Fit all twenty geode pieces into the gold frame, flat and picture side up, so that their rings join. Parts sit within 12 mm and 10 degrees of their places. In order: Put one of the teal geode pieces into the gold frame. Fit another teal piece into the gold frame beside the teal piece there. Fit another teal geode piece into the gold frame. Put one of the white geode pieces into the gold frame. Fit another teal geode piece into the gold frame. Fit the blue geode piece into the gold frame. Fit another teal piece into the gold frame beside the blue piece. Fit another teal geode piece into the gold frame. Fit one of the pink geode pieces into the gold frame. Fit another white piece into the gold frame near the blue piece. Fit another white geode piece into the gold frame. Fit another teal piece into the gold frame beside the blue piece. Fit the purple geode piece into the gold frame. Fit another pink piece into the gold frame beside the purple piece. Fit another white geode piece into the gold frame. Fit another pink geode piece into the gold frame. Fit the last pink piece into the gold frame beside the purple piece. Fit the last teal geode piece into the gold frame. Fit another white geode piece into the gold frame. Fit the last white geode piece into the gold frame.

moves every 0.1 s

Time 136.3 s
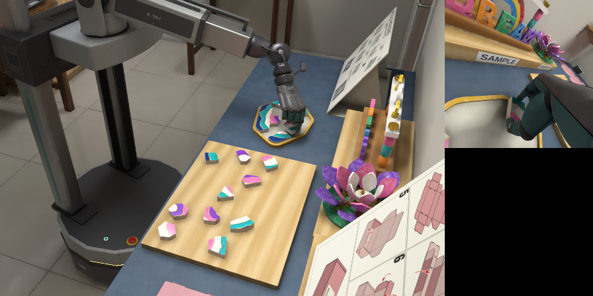C538 R559707544501600498535498406020t515518622i515573623m507533570r492528565l483531557e522652574

hold
hold
R501500500497500503500
R503501500495499506500
R503503500496499505500
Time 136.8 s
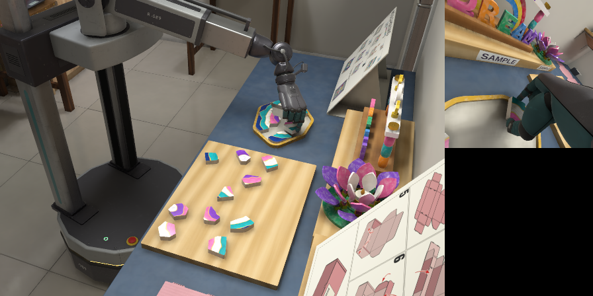C538 R559708544497600494536496407020t515518622i515573623m507533570r492528565l483531557e524652576

R501504499
R500506499
R499507499
R499507499498500499500
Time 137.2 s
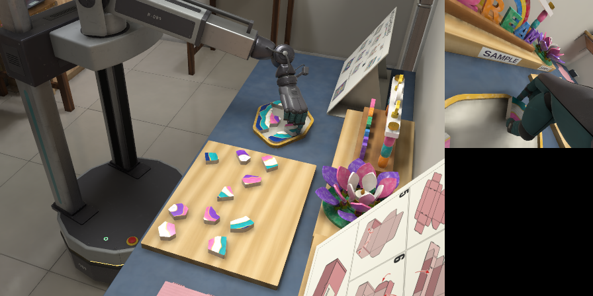C538 R560710544495600493536495407020t515518622i515573623m507533570r492528565l483531557e525655576

R499505498496500498500
R500503498496500498500
R499502497497500498500t501510498i501490499
R499502498498500499500t500504500i500497500
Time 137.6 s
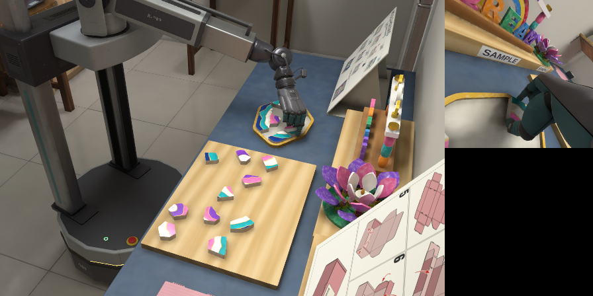C538 R559712544498599488536489407020t515518622i515573623m507533570r492528565l483531557e524658578

R500502498t501500500i500501500r500500501
Rt500499500r500500501
R500501498i500501500r500500499
Rt500500499i500501500r500500499
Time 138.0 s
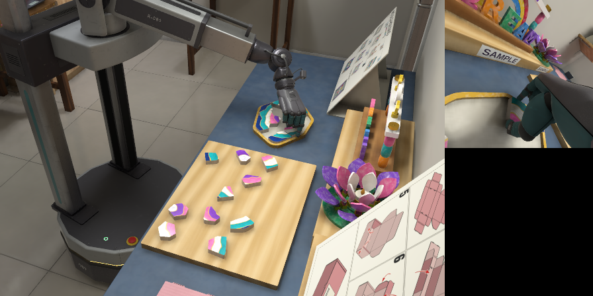C538 R559712543498599487536489407023t515516622i515574623m507533570r492528566l483531557e524658578

Rt500498500i500503500
Rt500494500i500507500m500500505r500500503l500500503
Ri500507500m500501510r499501506l500499506
Rt500498500m500502511l500501509
